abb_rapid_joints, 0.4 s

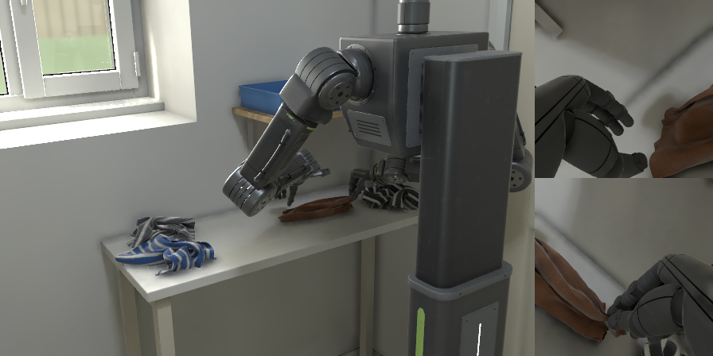R joints -13 29 -26 116 -29 -42 57, 448 -183 870, 45 0 -89, 89 0 45, 0, tips 13 36 105, 18 44 106, 3 40 106, -11 38 102, -24 40 92. L joints 30 23 -66 99 -12 -64 70, 516 17 876, 28 -7 -96, -95 8 -29, 28, tips 12 -19 105, 18 -60 106, 3 -60 105, -11 -60 102, -23 -62 92. Torso joints 822. Base. Camera -828 902 1420, 82 -50 -29, -53 -85 -3
T_ROB_R: MoveAbsJ [-13.3,29.4,-25.6,116.3,-29.2,-41.6,56.6], vmax, fine, tool0;
T_ROB_R: g_MoveTo 0.0;
T_ROB_R: Set_thumb [12.8,36.3,104.8];
T_ROB_R: Set_index [18.0,43.5,105.9];
T_ROB_R: Set_middle [3.3,40.1,106.4];
T_ROB_R: Set_ring [-10.8,38.5,102.1];
T_ROB_R: Set_little [-23.5,39.5,91.6];
T_ROB_L: MoveAbsJ [29.9,22.5,-66.0,98.7,-12.1,-63.7,70.3], vmax, fine, tool0;
T_ROB_L: g_MoveTo 28.1;
T_ROB_L: Set_thumb [12.5,-18.9,104.5];
T_ROB_L: Set_index [17.7,-59.7,105.6];
T_ROB_L: Set_middle [3.0,-59.5,105.3];
T_ROB_L: Set_ring [-10.8,-60.2,102.0];
T_ROB_L: Set_little [-23.0,-61.7,92.0];
Set_torso [822.5];
Set_base [0.0,0.0,0.0];

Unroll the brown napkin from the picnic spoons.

T_ROB_R: MoveAbsJ [-18.1,27.7,-24.4,115.4,-36.6,-37.2,60.6], vmax, fine, tool0;
T_ROB_R: g_MoveTo 0.1;
T_ROB_R: Set_thumb [18.3,73.3,80.5];
T_ROB_R: Set_index [14.9,21.1,94.0];
T_ROB_R: Set_middle [4.7,28.2,99.2];
T_ROB_R: Set_ring [-10.8,39.3,102.0];
T_ROB_R: Set_little [-23.5,40.3,91.6];
T_ROB_L: MoveAbsJ [30.4,23.6,-66.0,99.1,-9.6,-62.3,68.9], vmax, fine, tool0;
T_ROB_L: g_MoveTo 29.6;
T_ROB_L: Set_thumb [12.3,-18.0,104.6];
T_ROB_L: Set_index [18.0,-60.3,105.6];
T_ROB_L: Set_middle [3.1,-60.3,105.3];
T_ROB_L: Set_ring [-10.8,-60.9,101.9];
T_ROB_L: Set_little [-23.0,-62.5,91.9];
Set_base [0.0,0.1,0.0];
